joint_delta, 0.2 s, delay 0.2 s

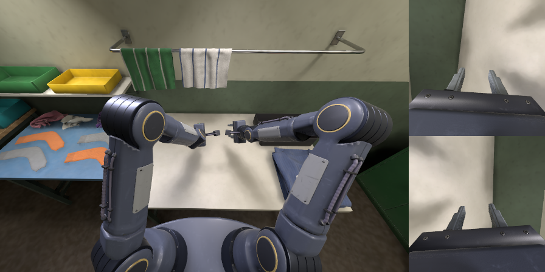R joints 1 36 0 107 -24 -8 -85, 605 -149 1014, 69 29 -66, 67 8 74, 50. L joints -38 48 -18 105 50 -18 -121, 590 6 1013, 74 -14 -66, -67 -9 -73, 50. Torso joints 592. Base. Head 0 49. Camera 52 -1 1603, 66 0 -75, 0 -100 0

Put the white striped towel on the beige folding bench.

R376545368581624211438500 L669491637576187263618500 B500500500 E501500
